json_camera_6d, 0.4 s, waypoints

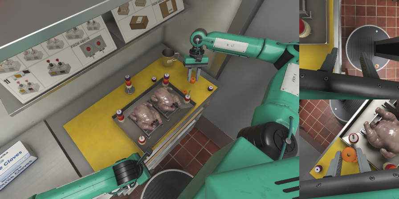R 230 -110 823, 3 83 56, -100 5 -2, 31. L -9 301 711, 36 26 90, 56 71 -43, 49. Base. Camera 856, 0 -52 -86
{"right": {"position": [0.230, -0.110, 0.823], "rotation": [0.043, 0.556, -0.830, -0.999, 0.047, -0.020], "gripper": 0.031}, "left": {"position": [-0.009, 0.301, 0.711], "rotation": [0.750, -0.652, -0.112, 0.555, 0.712, -0.431], "gripper": 0.049}, "base": [0.000, 0.000, 0.000]}

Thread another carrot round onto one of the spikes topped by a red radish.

{"right": {"position": [0.218, -0.068, 0.810], "rotation": [0.043, 0.555, -0.831, -0.999, 0.046, -0.021], "gripper": 0.026}, "left": {"position": [-0.009, 0.301, 0.711], "rotation": [0.750, -0.652, -0.112, 0.555, 0.712, -0.431], "gripper": 0.049}, "base": [0.000, 0.000, 0.000]}
